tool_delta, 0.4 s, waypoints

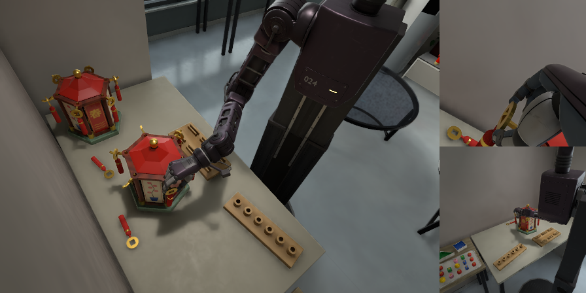R -59 698 368, -41 85 -33, -74 -53 -42, 22, tips 12 15 104, 12 62 105, 5 37 58, -8 35 52, -18 33 47. Base. Camera 910, 10 78 61, 99 -12 0

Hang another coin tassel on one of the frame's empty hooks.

R485496506500500500485t500505499i500496499m500500500r500500500l500500501 B500500500
